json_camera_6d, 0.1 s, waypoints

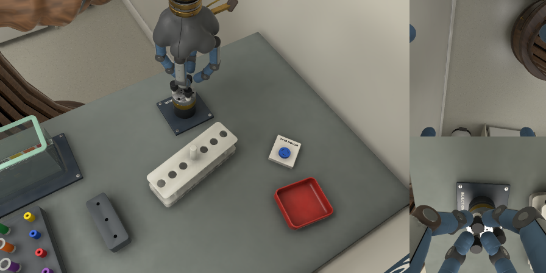R -38 -143 737, -2 51 86, -19 84 -50, 22, tips 0 -22 179, 21 0 179, -1 20 178, -21 0 179. L -177 -543 982, -2 51 86, -6 86 -51, 195, tips 0 110 179, 110 0 179, 0 -110 179, -110 0 179. Base. Camera 688, 2 -50 -86
{"right": {"position": [-0.038, -0.143, 0.737], "rotation": [0.981, 0.176, -0.084, -0.194, 0.843, -0.501], "gripper": 0.022, "thumb": [0.000, -0.022, 0.179], "index": [0.021, 0.000, 0.179], "middle": [-0.001, 0.020, 0.178], "ring": [-0.021, 0.000, 0.179]}, "left": {"position": [-0.177, -0.543, 0.982], "rotation": [0.998, 0.061, -0.011, -0.058, 0.859, -0.508], "gripper": 0.195, "thumb": [0.000, 0.110, 0.179], "index": [0.110, 0.000, 0.179], "middle": [0.000, -0.110, 0.179], "ring": [-0.110, 0.000, 0.179]}, "base": [0.000, 0.000, 0.000]}

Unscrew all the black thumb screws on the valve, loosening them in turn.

{"right": {"position": [-0.038, -0.144, 0.737], "rotation": [0.981, 0.173, -0.083, -0.191, 0.845, -0.500], "gripper": 0.025, "thumb": [0.000, -0.022, 0.179], "index": [0.021, 0.000, 0.179], "middle": [0.000, 0.023, 0.180], "ring": [-0.022, 0.001, 0.179]}, "left": {"position": [-0.177, -0.543, 0.981], "rotation": [0.998, 0.060, -0.012, -0.058, 0.860, -0.507], "gripper": 0.195, "thumb": [0.000, 0.110, 0.179], "index": [0.110, 0.000, 0.179], "middle": [0.000, -0.110, 0.179], "ring": [-0.110, 0.000, 0.179]}, "base": [-0.001, 0.000, -0.001]}
